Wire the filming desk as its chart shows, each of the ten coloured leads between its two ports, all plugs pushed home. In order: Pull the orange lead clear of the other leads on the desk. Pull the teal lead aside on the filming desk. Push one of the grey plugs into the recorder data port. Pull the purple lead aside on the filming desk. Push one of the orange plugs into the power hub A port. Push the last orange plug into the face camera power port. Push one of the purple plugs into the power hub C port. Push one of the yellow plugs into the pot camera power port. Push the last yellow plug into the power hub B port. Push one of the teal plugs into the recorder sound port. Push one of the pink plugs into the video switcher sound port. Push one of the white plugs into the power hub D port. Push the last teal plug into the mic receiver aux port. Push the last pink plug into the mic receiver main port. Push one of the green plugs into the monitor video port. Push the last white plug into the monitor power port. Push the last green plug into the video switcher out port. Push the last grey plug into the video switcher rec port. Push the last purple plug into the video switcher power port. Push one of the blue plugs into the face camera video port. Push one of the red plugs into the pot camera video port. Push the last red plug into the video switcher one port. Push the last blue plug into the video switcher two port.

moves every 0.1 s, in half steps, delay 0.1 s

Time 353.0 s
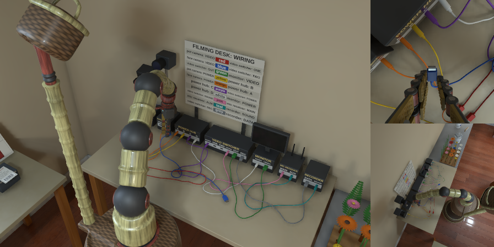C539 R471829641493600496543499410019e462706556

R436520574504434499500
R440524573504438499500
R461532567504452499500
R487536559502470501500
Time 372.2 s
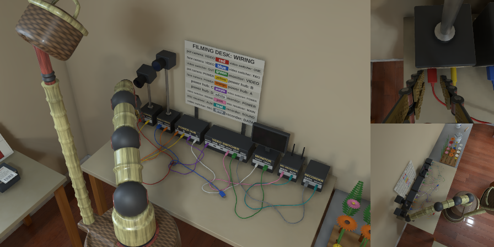C539 R431840686515595526585501448032e436733571

R496476486
R492460474500498500500
R489454444499488502500
R490460415495478503500
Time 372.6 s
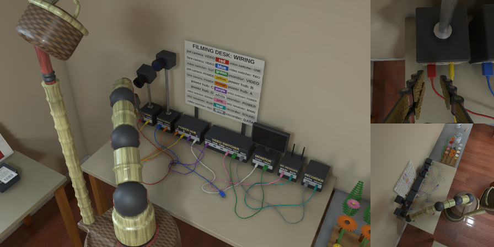C539 R430835682515595526586501450032e435728569

R497470394493468502500
R502480385491462503500
R505486382486458504500
R505486382487458502500
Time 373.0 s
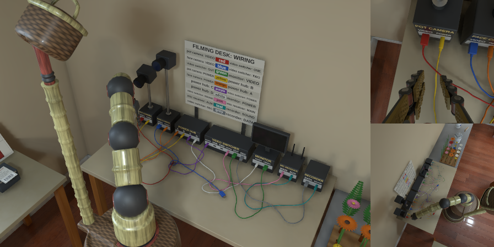C539 R429830659506597525596501473032e438707556

R505486382487458502500
R506486380485458499500
R506484380485456499500
R506484380485456499500
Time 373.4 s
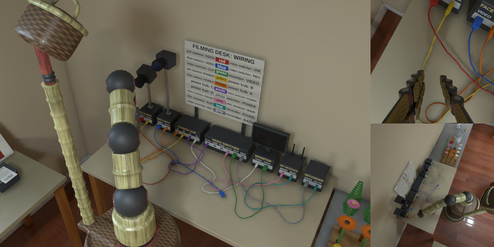C539 R430827630499599516600500509032e442690540

R506486380486458498500
R505486382486458498500
R505486382487456496500
R505486384489458496500
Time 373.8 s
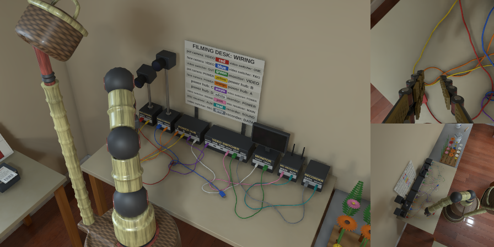C539 R430825608497600509593500536032e443682530

R505496394489462494500
R506506411491468495500
R504520444492480497500
R501526473494490498500
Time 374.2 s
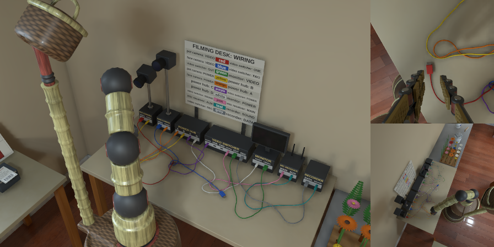C539 R431825587499600502580499559032e443676520

R501518490
hold
hold
hold
